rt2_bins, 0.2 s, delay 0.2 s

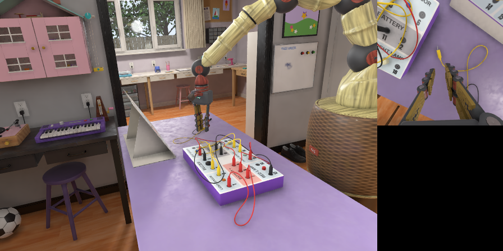R 643 -205 96, 0 0 -100, 75 -67 0, 26. Base. Camera 799 846 490, -8 -94 -34, -99 10 -6

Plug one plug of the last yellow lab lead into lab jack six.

0 133 133 111 128 128 146 205 128 128 128
